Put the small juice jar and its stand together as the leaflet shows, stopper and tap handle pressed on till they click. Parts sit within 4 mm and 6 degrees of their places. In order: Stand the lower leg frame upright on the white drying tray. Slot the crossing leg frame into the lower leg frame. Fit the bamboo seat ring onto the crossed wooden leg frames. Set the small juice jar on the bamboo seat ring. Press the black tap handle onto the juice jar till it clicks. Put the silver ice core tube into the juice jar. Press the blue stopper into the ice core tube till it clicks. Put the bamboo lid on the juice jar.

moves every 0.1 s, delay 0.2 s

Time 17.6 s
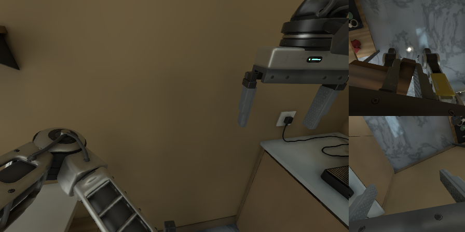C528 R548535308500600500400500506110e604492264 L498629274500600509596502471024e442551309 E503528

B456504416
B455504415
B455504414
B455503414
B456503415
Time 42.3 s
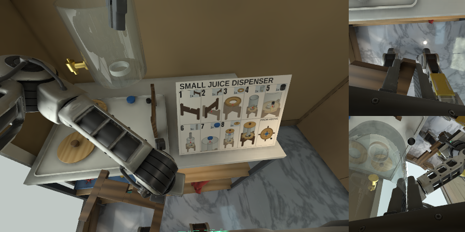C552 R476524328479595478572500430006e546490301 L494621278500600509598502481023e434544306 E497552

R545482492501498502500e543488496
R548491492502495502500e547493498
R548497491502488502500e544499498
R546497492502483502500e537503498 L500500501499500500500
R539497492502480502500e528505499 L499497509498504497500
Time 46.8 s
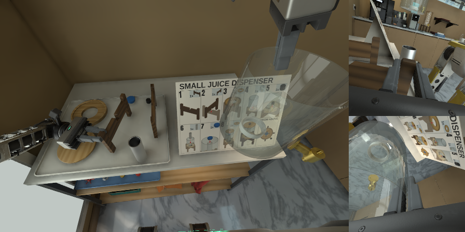C552 R555541315530595492525500597005e600488282 L439611318599494484484500401023e394568271 E497552

L500505500
R499497499497500500500 L500506499
hold
hold
L500502499500500500521
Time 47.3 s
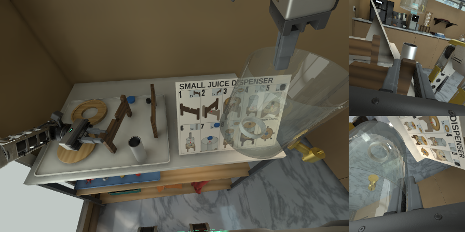C552 R555541316530595492525500597005e600488282 L439613318599494484484501401023e396570272 E497552

hold
L500501499
L498499500500500501500
L489494502499500501500
L480488505497500503500
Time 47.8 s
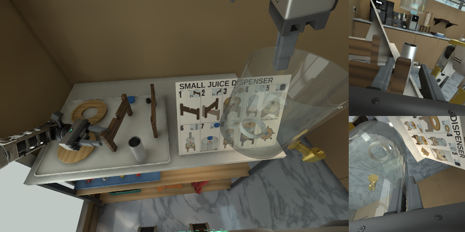C552 R555542316530595492525500597005e600488282 L439613318599494484484501401044e396570272 E497552

L483485509491501509500
L492484514483502515500
L504486516479501518500
L512489517479499520500
L520492517479498521500
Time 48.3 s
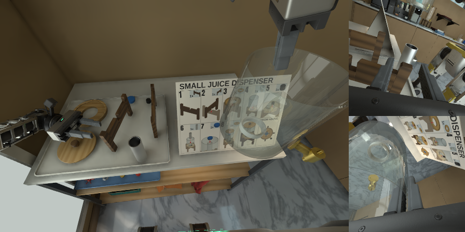C552 R555541316530595492525500597005e600488282 L434606324598510482485477404044e391561274 E497552

L526494518479496522500e496476510
L532498518480495522500e501477514
L534501518481493523500
L532504517483491523500
L528506517484490523500
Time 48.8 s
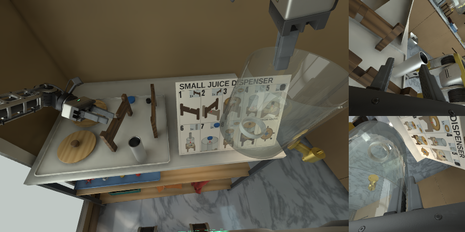C552 R555541316530595492525500597005e600488282 L449604333589541480509441419044e390550280 E497552

L524507516485488523500
L520506515487487524500
L517506515488486524500
L516504515489484524500
L516502515491483524500
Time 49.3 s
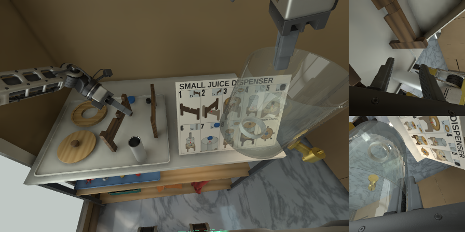C552 R555541316530595492525500597005e600488282 L461607342568571482551437442044e397540290 E497552

L517500515493482524500
Re499500501 L519499515495481523500e533471522
L520498514496481523500
L519497512498480522500
L518498510500479522500
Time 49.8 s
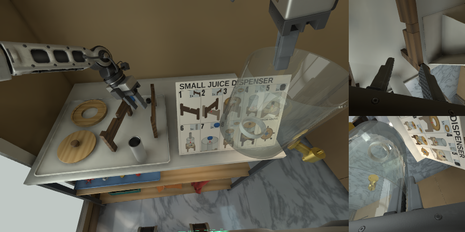C552 R555541316530595492525500597005e600488282 L471607350536593490588462472044e413526301 E497552

L515498507501479521500e540484512
L513500506502480520500e536494509
L508506504502485515500e525505506
L505512502502490509500
L501510500
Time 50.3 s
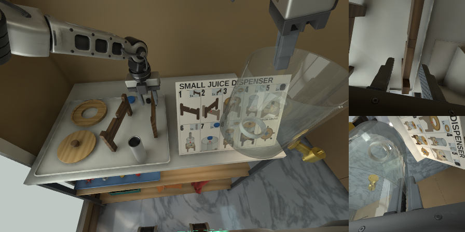C552 R555541316530595492525500597005e600488282 L479607354503600499600497505044e432521307 E497551

hold
L500500499500500500500
hold
L500502500
L501510500
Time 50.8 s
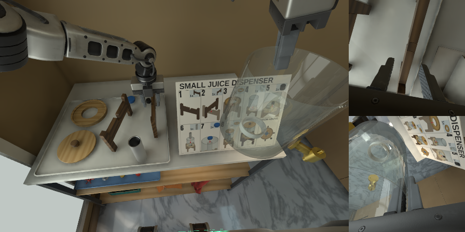C552 R555541316530595492525500597005e600488282 L479610353499600500600501509044e435522307 E497552

L502519500
L502525499
L501526500
Re500500501 L501522500e501522500
L500517500
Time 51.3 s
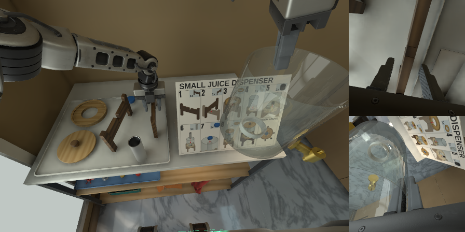C552 R555541316530595492525500597005e600488282 L480620354499600500600501509044e437529308 E497552

L499509500
L500503500
hold
hold
L500499500500500500460
L500499500500500500460
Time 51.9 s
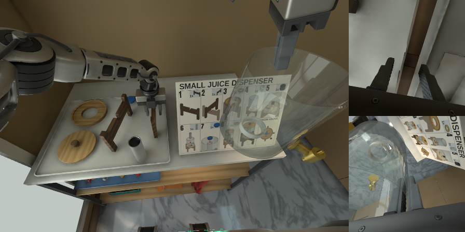C552 R555541316530595492525500597005e600488282 L480625354499600500600501509044e437534308 E497552

L500499500500500499460
L500500499500500499485
L500500499500500500500
hold
hold
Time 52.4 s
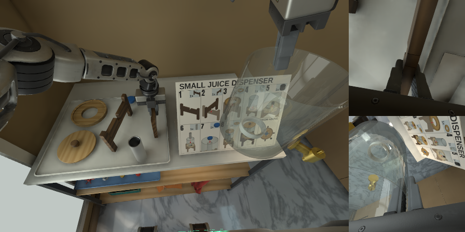C552 R555541316530595492525500597005e600488282 L480625354500600500600500509016e437534308 E497552

L499486500500498500500
L499471499500495500500
L497455499501488500500
L495448498500480500500
L490448502500475500500
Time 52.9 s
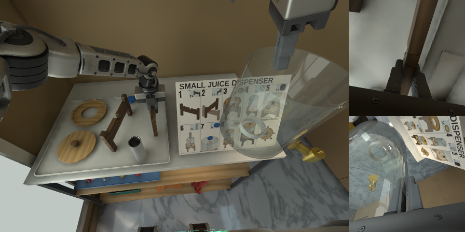C552 R555542316530595492525500597005e600488282 L480617353500600500599500514016e434526307 E497552

L484455507500473500500
L474469515500473500500
L466482520500473500500
L461492516500473500500
L463497505500473500500
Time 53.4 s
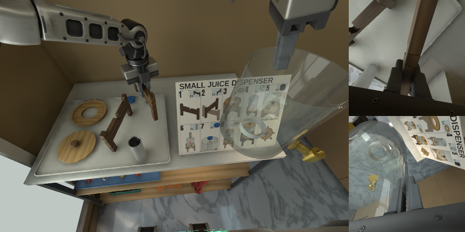C552 R555541316530595492525500597005e600488282 L471595358500600500582500558016e427515305 E497552

L469499484500473500500
L476500466501473500500e462487481
L481504456501473500500e459492478
L483511456500474500500e464500480
L487523470499479500500e477511489
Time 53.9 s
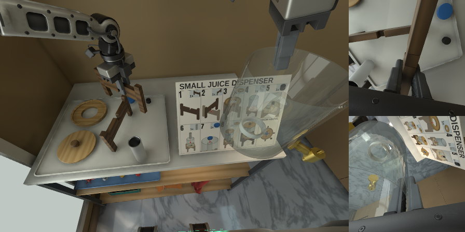C552 R555541316530595492525500597005e600488282 L454594352500600501544499590016e410511297 E497552

L491533486499485500500e487524497
L495531496500492500500
L498521499
L499509500
L500502500
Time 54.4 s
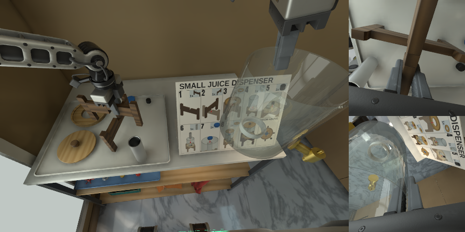C552 R555541315530595492525500597005e600488282 L449607341500600500516500599016e404519295 E497552

hold
hold
L500500500
L501501502
L501503504
L501503504
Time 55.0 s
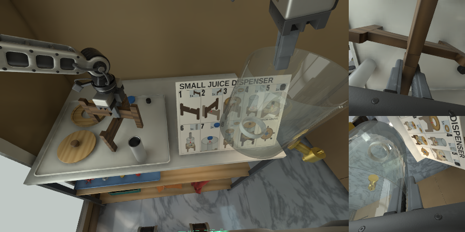C552 R555541316530595492525500597005e600488282 L449609341500600500517500599016e404520295 E497552

L500504502
L500505501
L499505500
L500505499
L500505499
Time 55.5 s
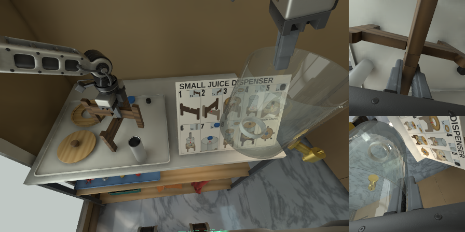C552 R555541316530595492525500597005e600488282 L449611343500600500517500599016e405522296 E497552

L500505500
L500505500
L500505500
L499505499
L499505499
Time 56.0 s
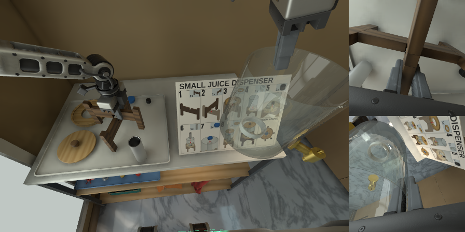C552 R555541316530595492525500597005e600488282 L449614343500600500517500599016e406524297 E497552

L500506500
L500505500
L500505500
L500505500
L500505499
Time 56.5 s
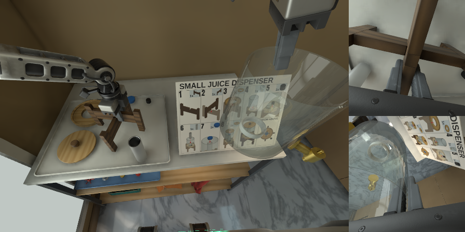C552 R555541316530595492525500597005e600488282 L449617343500600500517500599016e406525297 E497552

L500505499
L499506499499500500500
L499505500
L500505500
L500505500
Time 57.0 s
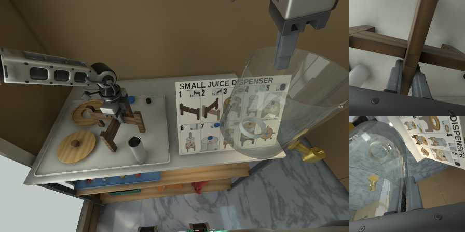C552 R555541316530595492525500597005e600488282 L449621343500600500517500599016e407527298 E497552

L500505500
L500505500
L500505499
L500504499
L500502500
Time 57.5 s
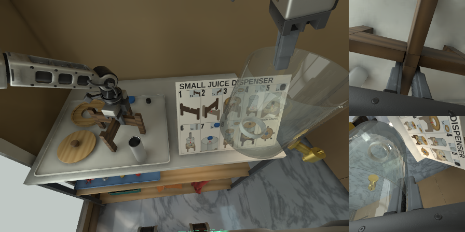C552 R555541316530595492525500597005e600488282 L449624343500600500517500599016e408529298 E497552

hold
hold
L500500499500500500540
L500500499500500500540
L499499500500500500540
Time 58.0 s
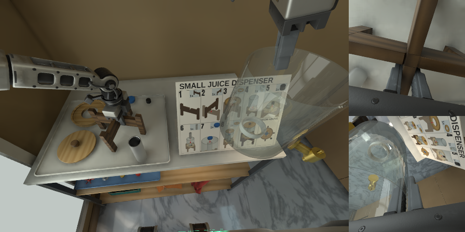C552 R555541316530595492525500597005e600488282 L449625343500600500517500599024e408530299 E497552

L499497500500500500516
L500487500
L499476500
L492462501501501501500
L481456502501503502500
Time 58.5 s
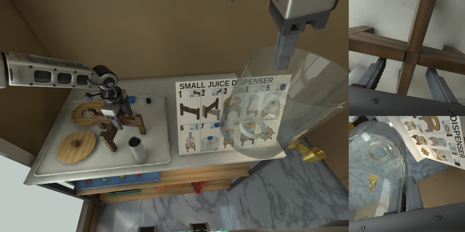C552 R555541316530595492525500597005e600488282 L449619343500600500517500599070e407527298 E497552

L462465507501504504500e483481486
L445482510501505505500
L436493512501505505500e477504481
L434498512501505504500e480510484
L434502512501506505500
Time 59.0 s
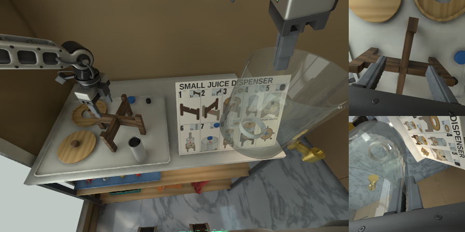C552 R555542316530595492525500597005e600488282 L427605347494600502524499597070e396520290 E497551

L436507511502506505500
L440518511502506506500
L447531510502506506500
L464545508502506506500
L480552505502505505500
